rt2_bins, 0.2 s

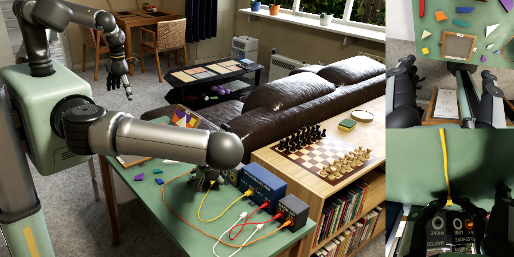R 545 -203 18, 40 23 -89, -47 88 1, 9, tips 0 -15 144, 23 91 138, 0 12 146, -23 94 137. L 414 254 300, 0 0 -100, 0 -100 0, 126, tips 0 76 145, 23 -74 147, 0 -74 147, -23 -74 147. Base. Camera -177 -974 857, 55 68 -49, 78 -63 0

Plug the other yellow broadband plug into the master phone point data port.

0 128 128 128 128 128 128 255 128 121 133 128 125 130 128 137 136 128 125 129 128 128 128 128 128 128 0 128 128 128 128 128 128 128 128 128 128 128 128 128 128 128
